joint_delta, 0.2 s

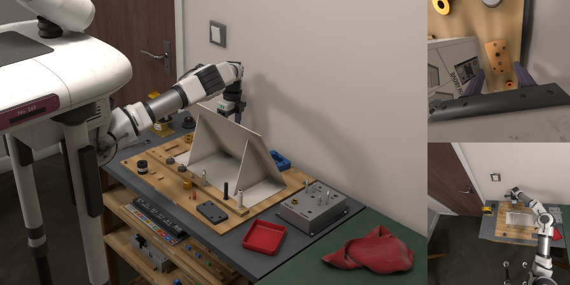R joints 16 106 -123 61 -58 71 -60, 888 103 83, 0 0 -100, 100 7 0, 64. Torso joints 670. Base. Camera -409 -1055 1018, 63 60 -50, 69 -72 0

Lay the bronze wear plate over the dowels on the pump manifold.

R499491498498495493501500 B500500500
